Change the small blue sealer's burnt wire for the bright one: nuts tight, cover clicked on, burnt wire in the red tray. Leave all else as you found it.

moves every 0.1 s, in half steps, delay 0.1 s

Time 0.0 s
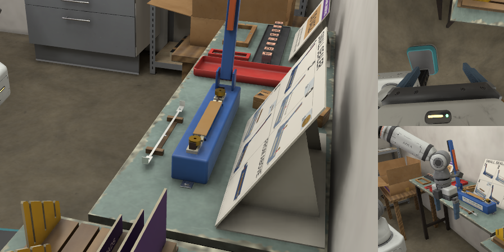C528 R402596457500600499492499400110e358494526

hold
B503500506
B511500521
B520501542
R507500502 B527501559
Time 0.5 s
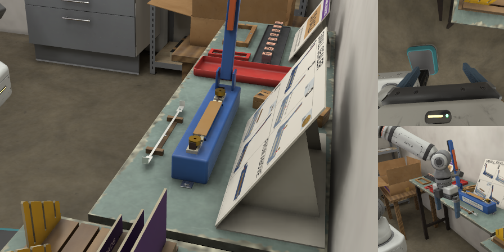C528 R408595459500600499495499400110e362493527

R503500501 B527501567
B522501562
B512501546
hold
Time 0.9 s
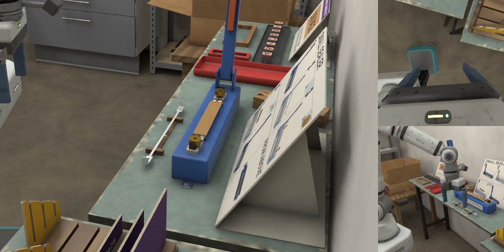C528 R426596466500600499506499400110e371494529

hold
R498500498
hold
hold
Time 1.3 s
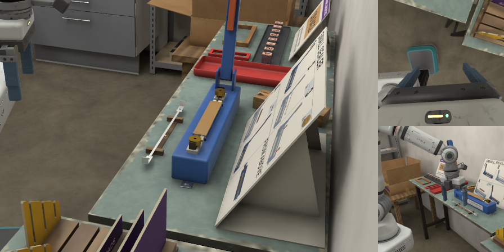C528 R427596468500600499509499400110e373494529

hold
hold
R524502520500486500460 B500500500
R550506542502470500460
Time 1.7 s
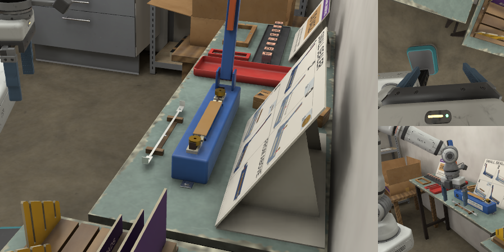C528 R427596468500600499509499400110e373494529

R579512565502452500460
R595514577500442500460
R604514585500436500460
R607514587500436500466
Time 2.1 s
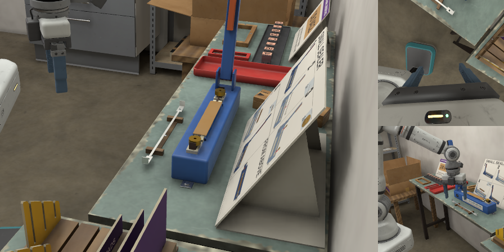C528 R443598481500600499542500409086e377494529

R610518582502438500500
R615520575502440500500
R621522564502442498500
R625526551502446498500
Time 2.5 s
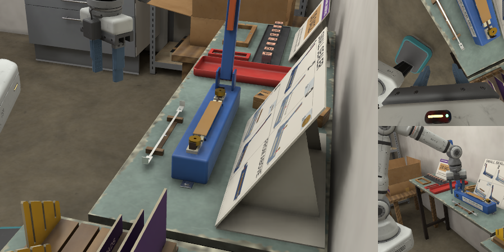C528 R468602498499600500579500438056e393498528

R628530536502454498500
R632534523502460500500
R629536508500468500500
R623536495500474498500
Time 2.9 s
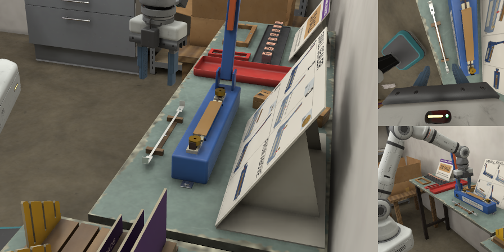C528 R491607504499600500592501461056e409505527

R605532486500482498500
R586526483502488498500
R562520483500492498500
R544514486
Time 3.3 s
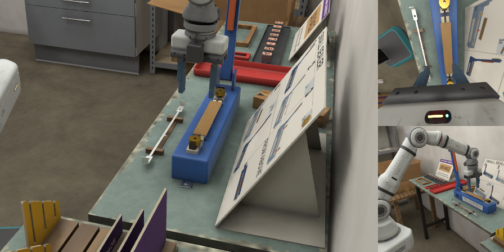C528 R511613502499600500596501472056e427518524

R523506492500498498500
hold
hold
R498500500500500500500
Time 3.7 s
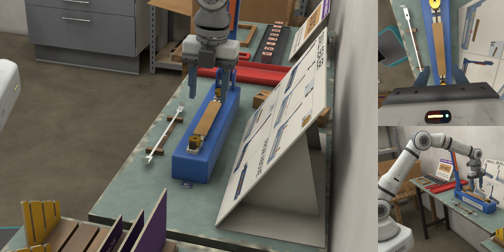C528 R515614501500600500596500474056e431522522

hold
hold
hold
R504520511500500500483
R506540521
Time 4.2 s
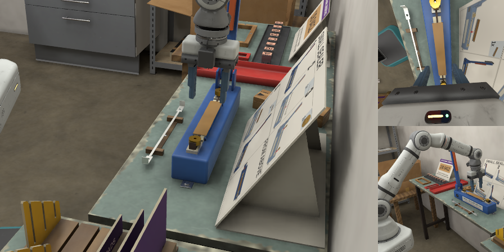C528 R515614501500600500596500474056e431522522

R507558529
R506558525500498500500
R505550517
R502540510
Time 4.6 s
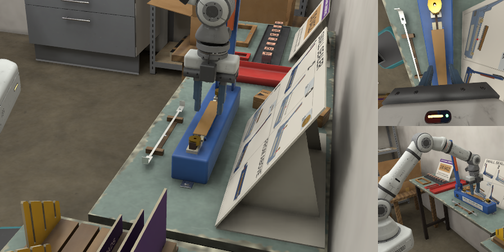C528 R516625506500600500597500474039e435525524

R500524502
R500512500
hold
hold
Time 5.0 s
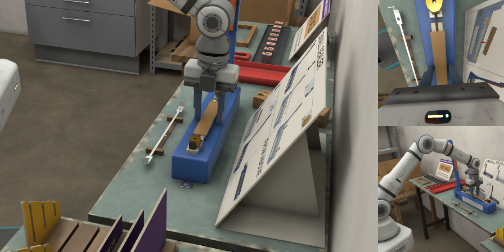C528 R517630506500600500597500475039e437527524

R500500500500500500461
hold
hold
hold
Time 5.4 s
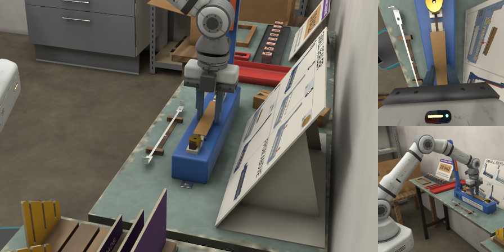C528 R517630507500600500597500475028e437528524

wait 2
R500492500
R500484500
R500476500
R500466500
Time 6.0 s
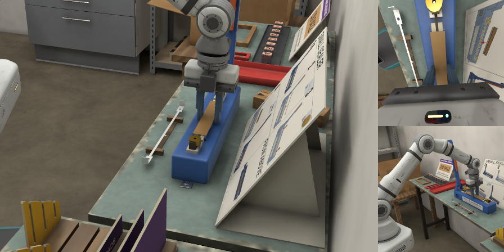C528 R517628506500600500597500475028e436527524

R498468500
R500472500
R500478500
hold
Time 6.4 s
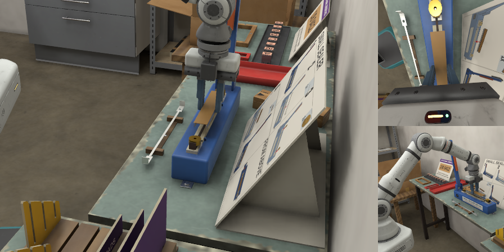C528 R517623507500600500597500475028e435525524

hold
hold
hold
R491486483500514500500
R481472463500532500500
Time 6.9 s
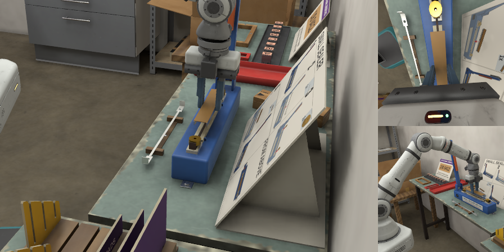C528 R517622506500600500597500474028e434524524

R465472429500558500500
R453486407500576500500
R444500390500590500500
R441504386498594500500
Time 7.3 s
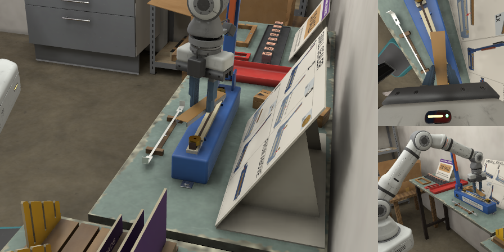C528 R511618494500600500582500443028e430522519

R441506384498596502500
R443508384500596502500
R446516390500592502500
R448528402498582500500
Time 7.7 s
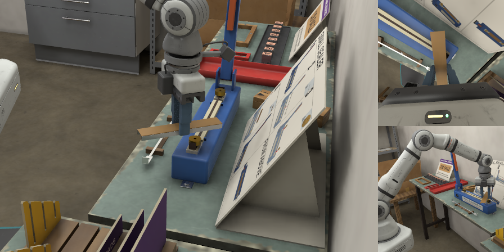C528 R499620471500600500530500405028e425521509

R463554427498562500500
R476576454498540500500
R488586480500518500500
R497578494500506500500
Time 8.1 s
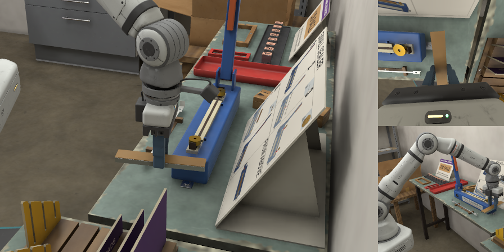C528 R492629456500600500485500401028e424525500

R500562500
R500548500
R500528500
R500514500500500500511
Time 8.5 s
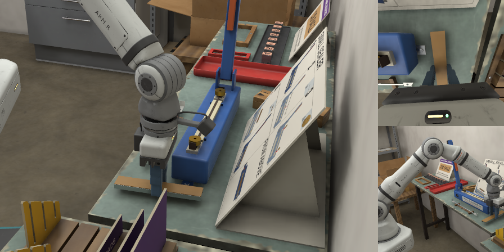C528 R491643455500600500482500402028e428531497

R500504500
hold
hold
hold
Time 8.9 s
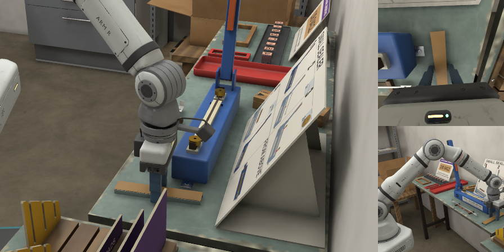C528 R491645455500600500482500402039e428532496

hold
R500474500500500500497
R500444502
R503412504500498498500
R506400509500492500500
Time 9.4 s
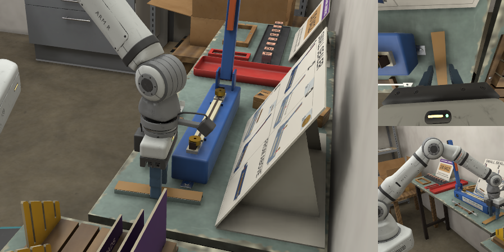C528 R491638455500600500482500402036e426528498

R520406523500476500500
R538426544500458500500
R554458564500442500500
R562480572500434500500
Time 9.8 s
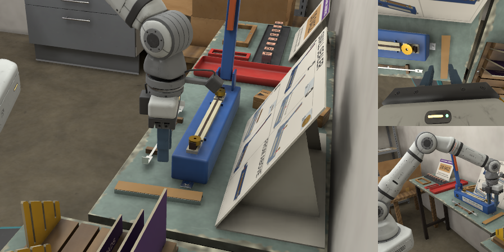C528 R496621461500600500502500400036e424523505

R557496569500438500500
R549500558500448500500
R536500542500460500500
R526502530502472500500
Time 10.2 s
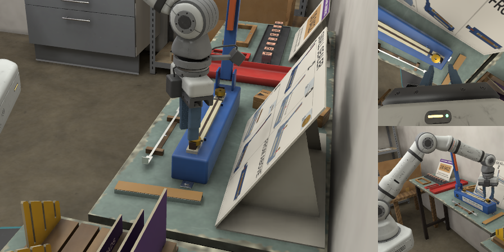C528 R506620473500600500538500407036e429525509

R513502516502484500500
hold
R500498500
hold
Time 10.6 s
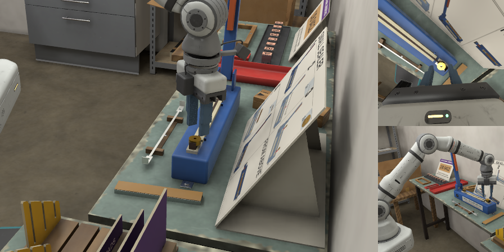C528 R509620477500600500550501414036e431526511

hold
hold
R500516500500500500496
R500530500
R500538500
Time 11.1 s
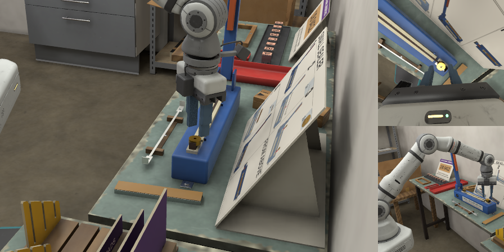C528 R510623477500600500550501414032e432527510

R500530500
R498520500
R500510500
hold
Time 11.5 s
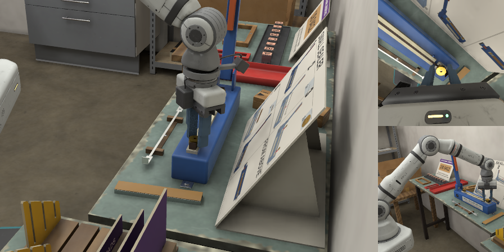C528 R509627477500600501550501414032e433528510

R500500500
R500500500500500500468
hold
hold
hold
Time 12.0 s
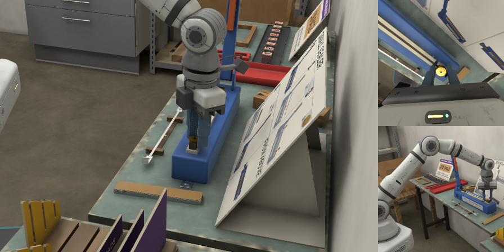C528 R510628477500600501550501414025e433529510

hold
hold
R498500500500484500500
R498500500500462498500
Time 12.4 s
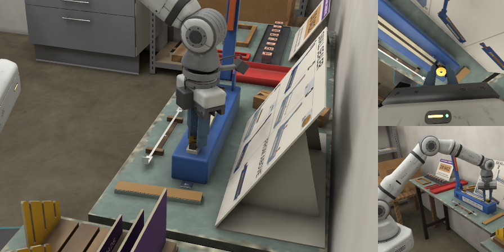C528 R510628477500600501551501414024e433529510

R498500502500430498500
R496500503500406498500
R496500501500392500500
R496498501500390500500
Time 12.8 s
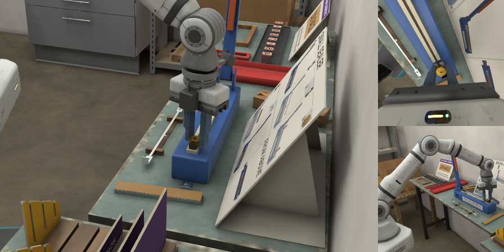C528 R509628478500600500591500458024e433528510

R496498501500390498500
R496500499500388498500
R496498499500388498500
R496498499502404498510
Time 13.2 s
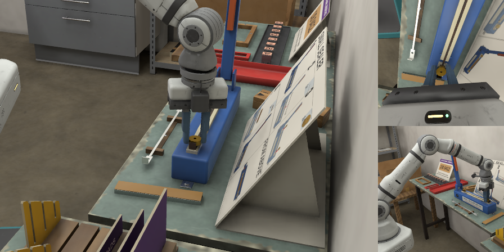C528 R508628478500600500597500523024e432527510

R500500498500482500506
R502500500500566500500
R506500501500618500500
R506498501500630500500
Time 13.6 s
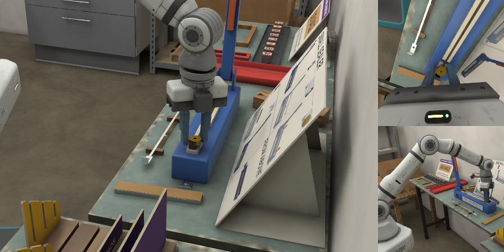C528 R508628477500600500598500521030e432527510

R506500499500632500500
R504500499498630500500
R504500497498630502500
R502498498500614502490
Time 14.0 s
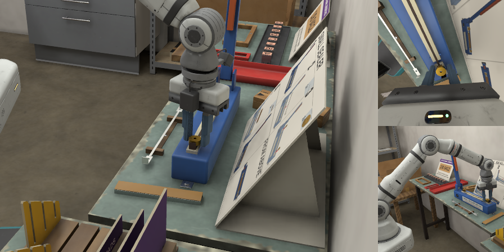C528 R509627477500600500577500437030e432528510

R500500498500532500500
R498500500500438498500
R497498505500382498500
R496498503502370500500
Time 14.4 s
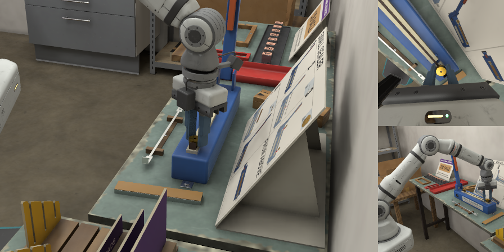C528 R509627477500600500574500433025e433528510

R494498503500370500500
R494500501500370500500
R494500499500370498500
R496500499502386500510
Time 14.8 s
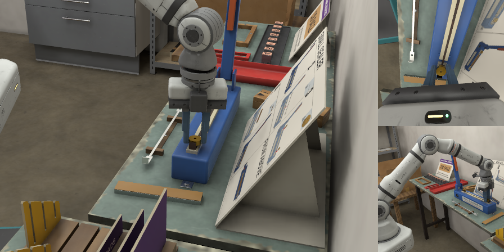C528 R508627477500600500599500516024e432527510

R498500500502468500505
R502500502500560500500
R504498501498618500500
R506498501500630500500
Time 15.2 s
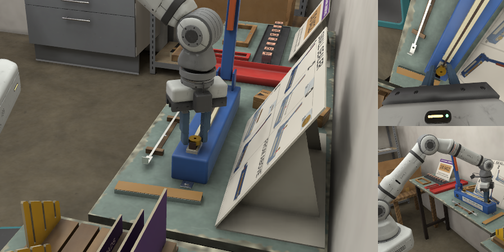C528 R508627478500600500598500521029e432527510

R506500499500630500500
R506500497500630502500
R503500495500630502500
R503500495500614500490
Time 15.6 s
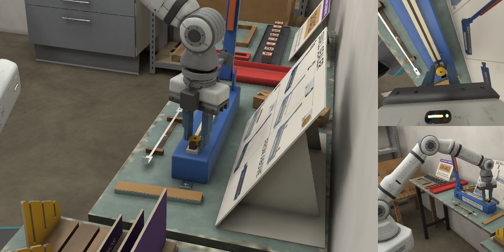C528 R509627477500600500570500429029e433528510

R500500498500532500500
R498498502500440500500
R496498503500382500500
R496498503500370498500
